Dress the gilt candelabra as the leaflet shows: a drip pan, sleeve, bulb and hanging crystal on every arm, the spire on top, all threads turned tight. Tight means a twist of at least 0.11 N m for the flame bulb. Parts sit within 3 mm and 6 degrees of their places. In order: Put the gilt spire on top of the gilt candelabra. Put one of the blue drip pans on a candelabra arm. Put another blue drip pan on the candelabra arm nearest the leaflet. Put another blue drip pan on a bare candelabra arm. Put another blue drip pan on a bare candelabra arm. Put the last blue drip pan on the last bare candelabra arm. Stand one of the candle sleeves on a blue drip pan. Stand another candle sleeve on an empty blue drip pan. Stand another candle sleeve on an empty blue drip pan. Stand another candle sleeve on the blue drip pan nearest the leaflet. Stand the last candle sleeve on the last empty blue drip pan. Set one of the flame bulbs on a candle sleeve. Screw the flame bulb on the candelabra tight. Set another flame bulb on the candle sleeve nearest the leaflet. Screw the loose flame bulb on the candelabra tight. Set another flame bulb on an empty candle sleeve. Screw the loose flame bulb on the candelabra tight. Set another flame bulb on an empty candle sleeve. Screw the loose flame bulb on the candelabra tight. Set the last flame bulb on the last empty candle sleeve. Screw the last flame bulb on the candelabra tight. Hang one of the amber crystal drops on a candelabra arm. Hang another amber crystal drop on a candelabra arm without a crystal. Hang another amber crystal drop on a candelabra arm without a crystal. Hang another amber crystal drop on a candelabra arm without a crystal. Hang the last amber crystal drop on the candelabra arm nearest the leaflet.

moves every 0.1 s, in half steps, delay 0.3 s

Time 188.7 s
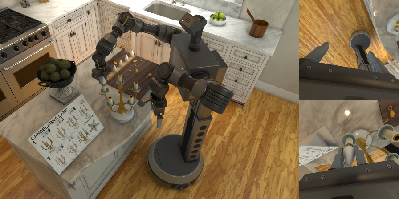C547 R430763531500600500590500544030e464679581 L514729432500600500477500597110e568656400

R501500498500610500500e500502500
R501500498500610500500e500500500
R501500498500608500500e500500500
R501500498500610500500e500500500
R501500498500602500500
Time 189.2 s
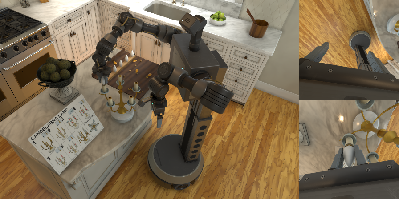C547 R430763531500600500590500457030e464679581 L515729432500600500477500597110e568656400

R501500498500582500500
R500500500500556500500
R500500500500526500500
hold
hold
